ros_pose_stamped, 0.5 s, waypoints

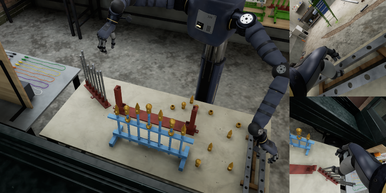R 661 -261 492, 0 0 -100, 100 0 0, 40, tips 15 20 125, 24 74 126, 6 74 125, -10 40 66, -21 39 59. L 406 649 66, 0 0 -100, 36 -93 0, 40, tips 15 -19 125, 24 -74 126, 6 -75 125, -10 -40 66, -22 -39 59. Base. Camera 1343 652 1252, -51 -48 -71, -68 73 -1
right_pose: {position: {x: 0.6606, y: -0.2606, z: 0.4925}, orientation: {x: 0.707, y: 0.707, z: 0.000, w: 0.000}}
right_gripper: {position: 0.0398}
right_thumb: {thumb_x: 0.0151, thumb_y: 0.0197, thumb_z: 0.1245}
right_index: {index_x: 0.0236, index_y: 0.0744, index_z: 0.1255}
right_middle: {middle_x: 0.0060, middle_y: 0.0745, middle_z: 0.1254}
right_ring: {ring_x: -0.0101, ring_y: 0.0398, ring_z: 0.0657}
right_little: {little_x: -0.0210, little_y: 0.0389, little_z: 0.0593}
left_pose: {position: {x: 0.4056, y: 0.6490, z: 0.0660}, orientation: {x: 0.983, y: 0.181, z: 0.001, w: 0.002}}
left_gripper: {position: 0.0398}
left_thumb: {thumb_x: 0.0152, thumb_y: -0.0195, thumb_z: 0.1246}
left_index: {index_x: 0.0238, index_y: -0.0739, index_z: 0.1256}
left_middle: {middle_x: 0.0058, middle_y: -0.0745, middle_z: 0.1253}
left_ring: {ring_x: -0.0099, ring_y: -0.0404, ring_z: 0.0663}
left_little: {little_x: -0.0216, little_y: -0.0388, little_z: 0.0593}
base: {forward: 0.0000, left: 0.0000, turn_left: 0.000}

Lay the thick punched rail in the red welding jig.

right_pose: {position: {x: 0.6608, y: -0.2607, z: 0.4922}, orientation: {x: 0.707, y: 0.707, z: 0.000, w: 0.000}}
right_gripper: {position: 0.0402}
right_thumb: {thumb_x: 0.0153, thumb_y: 0.0193, thumb_z: 0.1246}
right_index: {index_x: 0.0236, index_y: 0.0741, index_z: 0.1256}
right_middle: {middle_x: 0.0059, middle_y: 0.0747, middle_z: 0.1254}
right_ring: {ring_x: -0.0102, ring_y: 0.0399, ring_z: 0.0661}
right_little: {little_x: -0.0206, little_y: 0.0389, little_z: 0.0592}
left_pose: {position: {x: 0.4047, y: 0.6492, z: 0.0394}, orientation: {x: 0.983, y: 0.185, z: 0.000, w: 0.002}}
left_gripper: {position: 0.0400}
left_thumb: {thumb_x: 0.0153, thumb_y: -0.0193, thumb_z: 0.1246}
left_index: {index_x: 0.0238, index_y: -0.0741, index_z: 0.1257}
left_middle: {middle_x: 0.0058, middle_y: -0.0747, middle_z: 0.1254}
left_ring: {ring_x: -0.0099, ring_y: -0.0404, ring_z: 0.0664}
left_little: {little_x: -0.0212, little_y: -0.0388, little_z: 0.0597}
